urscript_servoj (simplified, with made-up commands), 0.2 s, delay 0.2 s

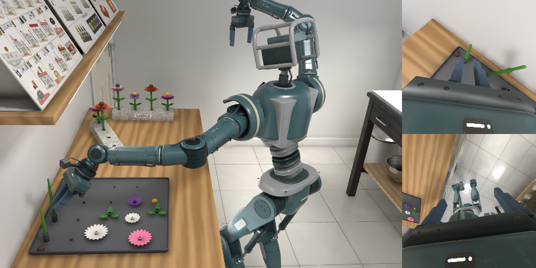R joints 160 15 -131 68 -26 108 -143, 395 -132 485, 0 0 -100, 0 -100 0, 110. L joints 94 110 -96 64 -120 51 44, 188 902 136, 15 70 -70, 98 -20 0, 25. Torso joints 389. Base. Camera -841 1236 899, 66 -61 -45, -66 -75 4
right: servoj([2.7906, 0.2618, -2.2878, 1.1811, -0.4539, 1.8801, -2.4913])
right: rq_move(0)
left: servoj([1.6438, 1.9186, -1.6766, 1.1179, -2.0949, 0.8847, 0.7692])
left: rq_move(197)
set_torso([0.389])
set_base([0.000, 0.000, 0.0000])

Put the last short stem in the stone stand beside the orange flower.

left: servoj([1.6420, 1.9169, -1.6796, 1.1040, -2.0903, 0.8768, 0.7642])
